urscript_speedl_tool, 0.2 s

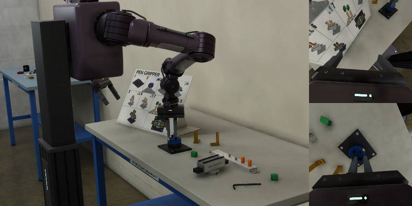R 47 557 1873, 1 100 0, -99 1 11, 17. L -228 465 2179, 53 82 -22, -38 0 -93, 110. Base. Camera 621, -1 22 98, 100 5 0

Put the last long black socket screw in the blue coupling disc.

speedl(in_tool([0.001, -0.001, 0.003, 0.00, 0.01, -0.12]), a=5) # right
rq_move(200) # right
speedl(in_tool([0.000, 0.000, 0.000, 0.00, 0.00, 0.00]), a=5) # left
rq_move(0) # left
set_base([0.000, 0.000, 0.00])
